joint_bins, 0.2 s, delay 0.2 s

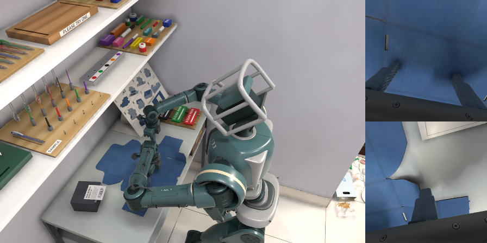R joints 74 34 -86 82 78 -83 48, 522 -179 782, 0 0 -100, 0 -100 0, 0. L joints 75 19 -95 94 75 -82 77, 425 27 765, 0 0 -100, 1 -100 0, 100. Torso joints 324. Base. Camera -53 819 1984, 27 -68 -68, -93 -36 -1

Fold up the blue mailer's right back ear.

131 120 130 127 129 123 134 0 128 128 128 128 128 128 128 232 128 128 128 128
